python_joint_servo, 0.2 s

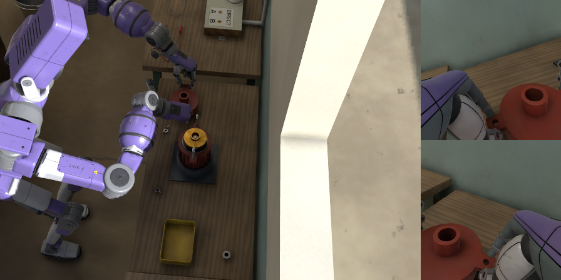R joints 102 8 -81 96 31 -77 94, 542 156 816, 4 34 -94, 100 -1 3, 9, tips 15 31 124, 16 63 125, 7 45 63, -10 43 56. L joints 86 77 -62 109 73 -41 40, 542 295 816, 3 -34 -94, -100 -1 -3, 9, tips 15 -30 124, 16 -63 125, 7 -45 62, -10 -44 56. Torso joints 309. Base. Camera 660 -949 2404, -1 54 -84, 100 7 4
right.servo_j([1.785, 0.140, -1.416, 1.681, 0.534, -1.351, 1.646])
right.gripper.move(0.009)
right.move_thumb(0.015, 0.031, 0.124)
right.move_index(0.016, 0.063, 0.125)
right.move_middle(0.007, 0.045, 0.063)
right.move_ring(-0.010, 0.043, 0.056)
left.servo_j([1.505, 1.350, -1.089, 1.894, 1.267, -0.713, 0.704])
left.gripper.move(0.009)
left.move_thumb(0.015, -0.030, 0.124)
left.move_index(0.016, -0.063, 0.125)
left.move_middle(0.007, -0.045, 0.062)
left.move_ring(-0.010, -0.044, 0.056)
torso.move(0.309)
base.move(0.000, 0.000, 0.000)

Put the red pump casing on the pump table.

right.servo_j([1.772, 0.143, -1.421, 1.679, 0.523, -1.341, 1.647])
right.gripper.move(0.000)
right.move_thumb(0.020, 0.063, 0.110)
right.move_index(0.021, 0.031, 0.110)
left.servo_j([1.494, 1.347, -1.094, 1.889, 1.256, -0.697, 0.706])
left.gripper.move(0.000)
left.move_thumb(0.019, -0.063, 0.110)
left.move_index(0.022, -0.030, 0.109)
left.move_middle(0.007, -0.045, 0.063)
left.move_ring(-0.010, -0.043, 0.056)
